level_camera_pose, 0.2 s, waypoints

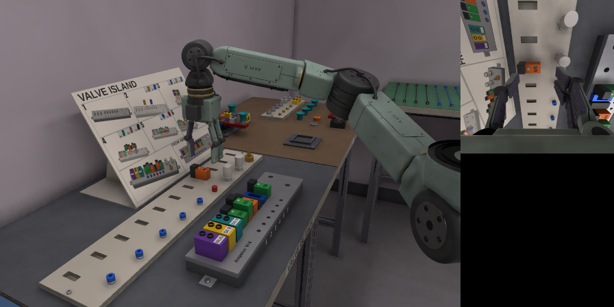R -75 335 824, 0 100 0, 89 -1 -46, 66. Base. Camera 425, -1 38 93, 100 2 0
R481584456500600500589499454066 B500500500

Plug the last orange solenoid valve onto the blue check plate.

R478586459500600501589500454066
